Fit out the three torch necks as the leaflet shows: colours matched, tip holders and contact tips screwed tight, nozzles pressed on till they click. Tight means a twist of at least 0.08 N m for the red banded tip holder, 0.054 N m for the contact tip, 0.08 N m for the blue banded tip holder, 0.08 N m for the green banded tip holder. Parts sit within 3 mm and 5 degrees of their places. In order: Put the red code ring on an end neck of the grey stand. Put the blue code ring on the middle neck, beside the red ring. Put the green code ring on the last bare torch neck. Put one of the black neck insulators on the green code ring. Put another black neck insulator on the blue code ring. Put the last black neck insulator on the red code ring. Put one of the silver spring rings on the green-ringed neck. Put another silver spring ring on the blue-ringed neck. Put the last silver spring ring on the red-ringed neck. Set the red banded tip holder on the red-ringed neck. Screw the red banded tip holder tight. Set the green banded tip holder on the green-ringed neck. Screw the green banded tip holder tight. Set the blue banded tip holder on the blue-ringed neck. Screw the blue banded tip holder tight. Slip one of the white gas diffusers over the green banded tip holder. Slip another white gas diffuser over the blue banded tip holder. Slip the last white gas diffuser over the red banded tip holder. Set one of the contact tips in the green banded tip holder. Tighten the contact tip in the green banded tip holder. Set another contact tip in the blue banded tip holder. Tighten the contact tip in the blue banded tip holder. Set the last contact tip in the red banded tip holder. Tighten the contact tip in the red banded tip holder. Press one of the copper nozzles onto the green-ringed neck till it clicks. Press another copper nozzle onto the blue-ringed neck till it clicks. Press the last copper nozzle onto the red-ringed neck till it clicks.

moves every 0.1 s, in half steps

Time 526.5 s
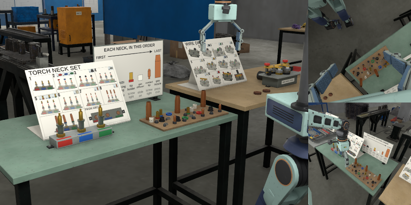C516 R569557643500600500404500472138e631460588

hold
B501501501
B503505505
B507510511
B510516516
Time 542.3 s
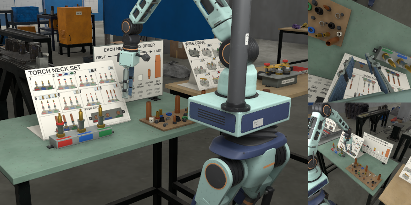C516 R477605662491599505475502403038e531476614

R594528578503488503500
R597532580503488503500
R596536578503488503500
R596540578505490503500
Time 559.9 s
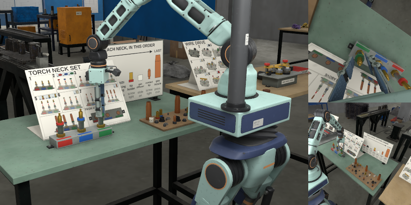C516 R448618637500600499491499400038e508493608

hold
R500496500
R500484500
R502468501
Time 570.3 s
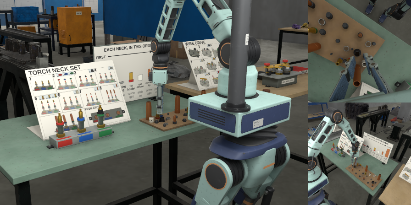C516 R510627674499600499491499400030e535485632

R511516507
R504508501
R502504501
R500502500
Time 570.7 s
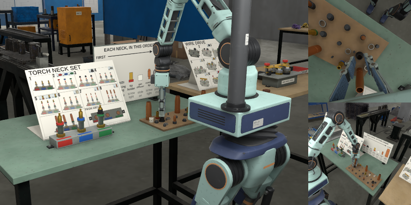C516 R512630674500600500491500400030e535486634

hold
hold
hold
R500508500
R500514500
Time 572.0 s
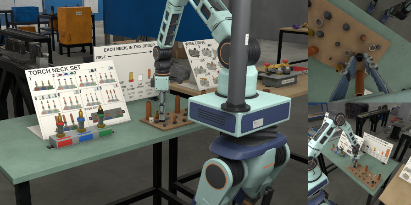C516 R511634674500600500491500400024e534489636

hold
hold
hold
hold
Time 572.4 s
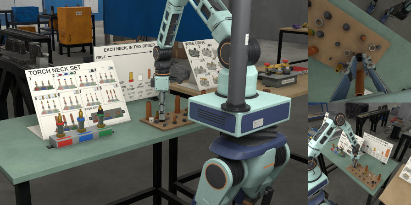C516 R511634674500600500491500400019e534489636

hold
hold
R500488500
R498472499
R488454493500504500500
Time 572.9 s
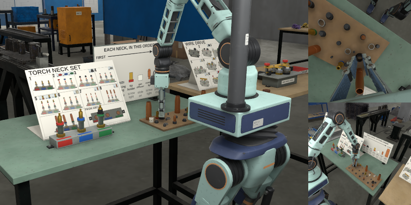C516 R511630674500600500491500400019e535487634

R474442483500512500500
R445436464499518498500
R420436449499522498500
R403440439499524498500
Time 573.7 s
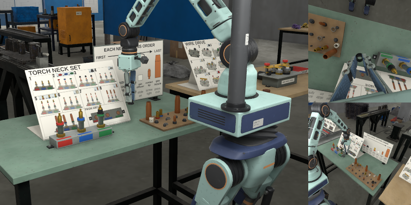C516 R475607652501600500459500409019e525478610

R394472431501524502500e459512454
R395474433501522502500
R395478433499522502500
R394482431498524501500
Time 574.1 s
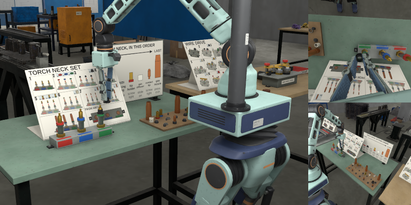C516 R452601637500600500444500417019e516482600

R394488431500524500500
R403496439501520502500
R418502447501516502500
R448508465
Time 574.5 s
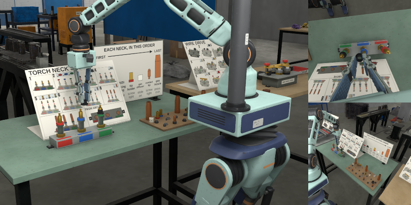C516 R433601625501600500433501426019e505492594

R473510481499502502500
R490508495
R498506501
hold
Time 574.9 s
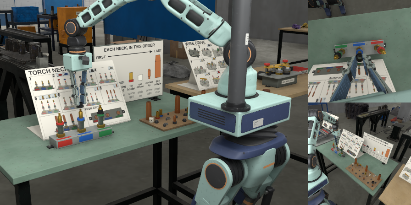C516 R430602623500600500432500426019e503494593

R500502500
hold
hold
R501508502
R501518502
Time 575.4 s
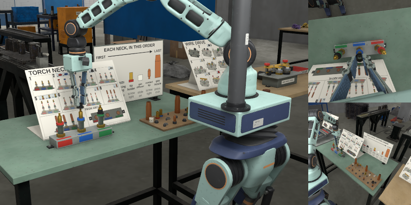C516 R430604623500600500432500426019e503494594

R500528500
R500532500
R500534500
R500536500
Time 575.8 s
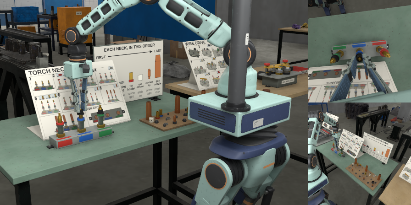C516 R430611623500600500432500426019e501497594

R500524500
R500514500
hold
hold
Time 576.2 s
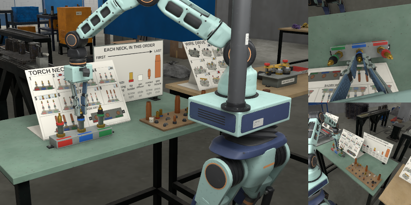C516 R430613623500600500432500426019e500499594

R500500500
hold
R500500500500500500510
hold
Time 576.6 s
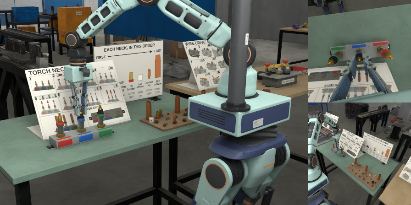C516 R430613623500600500432500426021e500499594

hold
hold
R500498500
R500484500
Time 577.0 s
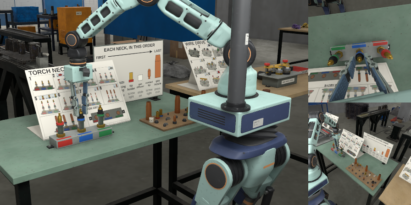C516 R430613623500600500432500426030e500499594

R502466501
R512454507500502500500
R527454519500506500500
R556466540500510500500
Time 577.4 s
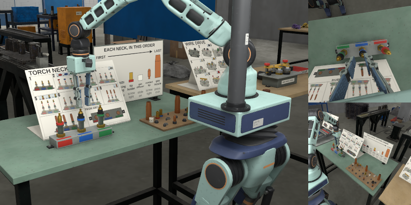C516 R434604626500600500430500428030e504493594

R584478557500512500500e543452512
R601492566500514500500
R604500569499514498500
R607508573499514498500
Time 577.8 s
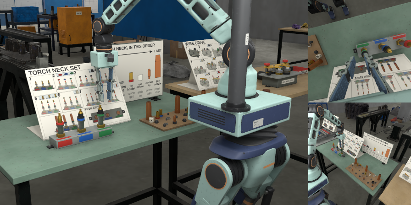C516 R456602640499600500424499436030e514483598

R607512573499514498500
R609514572499516498500
R607516571500516500500
R610520574500514500500
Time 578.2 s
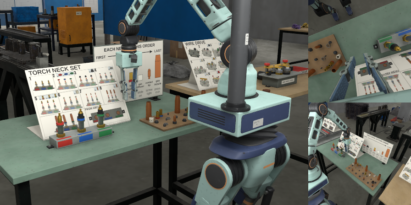C516 R480606656499600500417499445030e523478606

R609520572499514498500
R607522571501514498500
R608524570501516498500e522504539
R608524570500516500500e523508543
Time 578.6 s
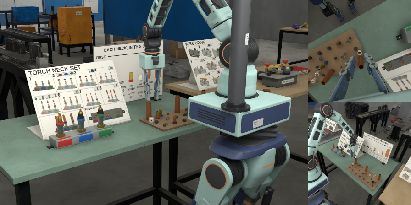C516 R503611671500600500411499455030e530478615

R609524572500514500500e527510550
R609526572501514498500
R607526571501516498500
R608528570500516500500
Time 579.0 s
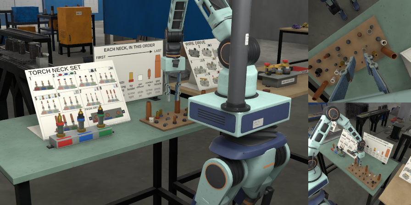C516 R527616686500600499406500465030e536481627

R609528572500514500500
R607528571502514499500
R606528569502514499500
R606530569502514499500
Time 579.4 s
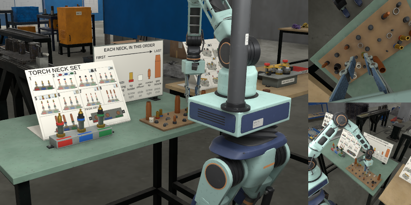C516 R550623702500600499403499475030e545487641

R603530567502514499500
R595530561502512499500
R580526551502508499500
R554520534
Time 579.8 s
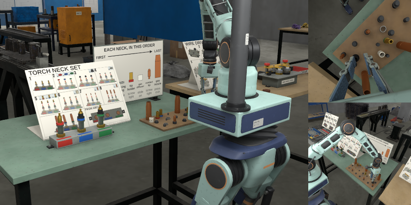C516 R569629714499600499402499483030e555496653

R528512519
R511506507
R503504503
hold
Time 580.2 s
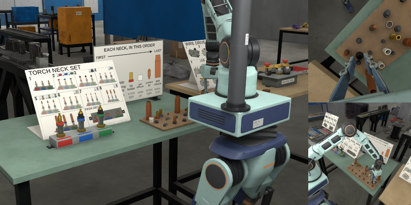C516 R571630716500600500402500482030e557499655

hold
hold
R500508500
R500518500
R500522500
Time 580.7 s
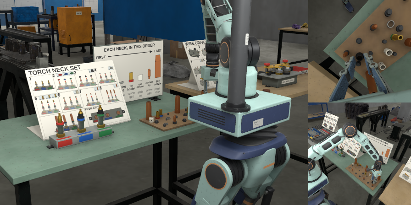C516 R571633716500600500402500483030e557500656

R500520500
R499514498
R500508500
hold
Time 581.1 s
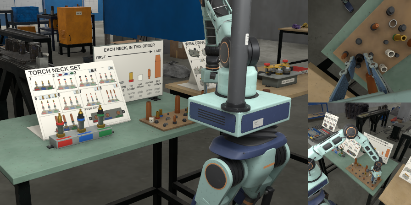C516 R571635716500600500402500483030e557502657

hold
R500500500500500500470
hold
hold
hold
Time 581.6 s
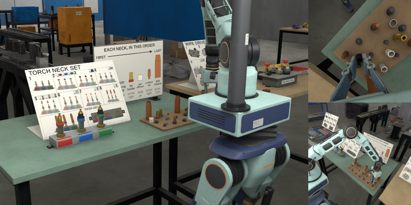C516 R571635716500600500402500483020e558502657

hold
hold
hold
hold
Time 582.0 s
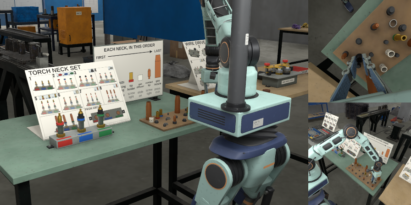C516 R571635716500600500402500483019e558502657

R500486500
R498474499
R481470487
R460472472
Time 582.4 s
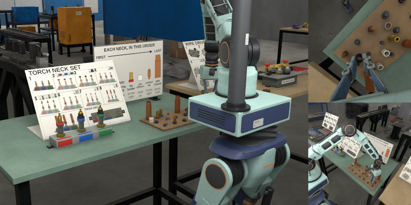C516 R569630714500600500402500483019e557498655

R431468456e453462460
R410466441
R399468434
R398470432
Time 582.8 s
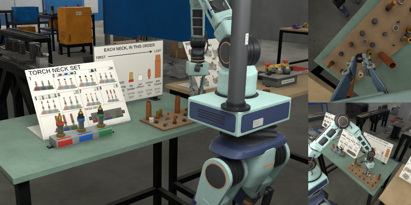C516 R549623701500600501402500483019e546489644

R398472432
R398474432
R398474432
R398474432
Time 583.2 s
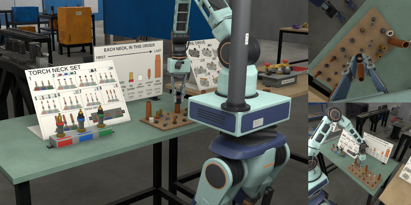C516 R527617686500600501402500482019e536482630

R397476433
R396476431
R398476432
R396476431
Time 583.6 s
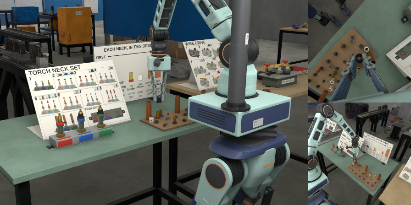C516 R505612671500600500402500482019e529479617

R398478432e466498443
R396478431
R395480429
R398480432
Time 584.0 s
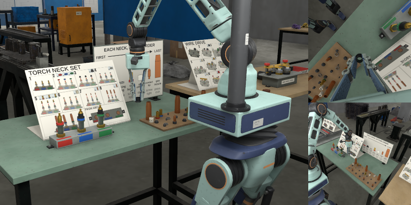C516 R483607656500600500402500483019e522479605

R396480431
R398482430
R395484429
R395484429
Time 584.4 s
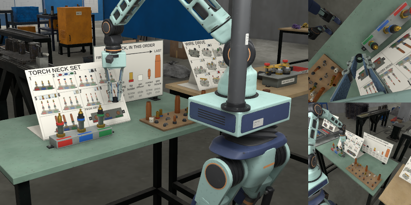C516 R460603641501600500402501483019e515482596

R398486430
R397486428
R397488428
R398490430e455548468
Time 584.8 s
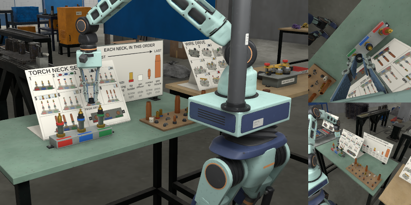C516 R438600626501600500402501483019e507489589

R395494429
R398500430
R411508439
R427516451
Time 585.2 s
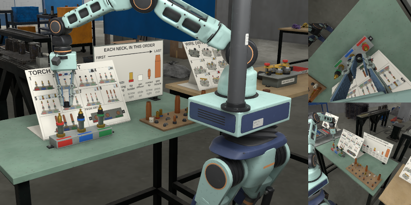C516 R417601612501600500401501483019e497503584

R454518470
R480514487
R494508495
R498504499
